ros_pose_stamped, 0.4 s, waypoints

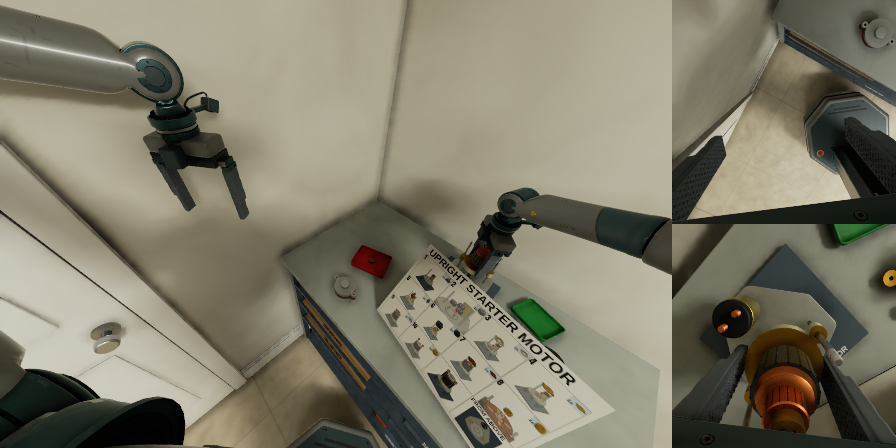R 696 -348 993, 0 0 -100, -100 2 0, 77. L 470 370 1290, 0 0 -100, 0 -100 0, 128. Base. Camera 139 17 1609, 72 16 -68, 21 -98 0
right_pose: {position: {x: 0.6958, y: -0.3484, z: 0.9926}, orientation: {x: 0.701, y: -0.713, z: -0.002, w: 0.002}}
right_gripper: {position: 0.0766}
left_pose: {position: {x: 0.4698, y: 0.3705, z: 1.2896}, orientation: {x: 1.000, y: 0.000, z: -0.001, w: 0.000}}
left_gripper: {position: 0.1280}
base: {forward: 0.0000, left: 0.0000, turn_left: 0.000}

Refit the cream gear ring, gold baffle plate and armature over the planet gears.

right_pose: {position: {x: 0.6947, y: -0.3480, z: 0.9584}, orientation: {x: 0.701, y: -0.714, z: -0.001, w: 0.001}}
right_gripper: {position: 0.0669}
left_pose: {position: {x: 0.4689, y: 0.3706, z: 1.2899}, orientation: {x: 1.000, y: 0.000, z: 0.000, w: 0.001}}
